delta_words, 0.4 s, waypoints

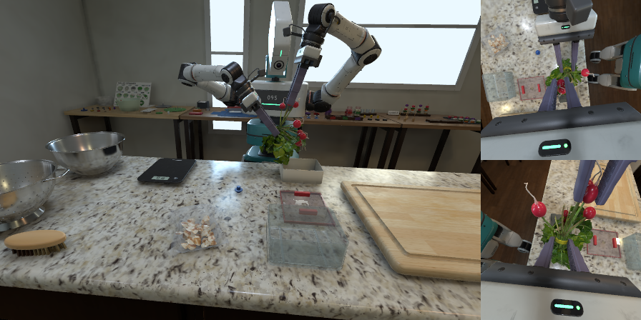R 135 210 810, 64 77 -6, -10 0 -100, 33. L 174 95 782, -26 97 1, 7 0 100, 19. Base. Camera 391, 1 38 93, 100 -2 0

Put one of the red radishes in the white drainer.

R right 0 tipaway 0 close 6 L right 2 up 9 near 2 tipaway 0 close 5
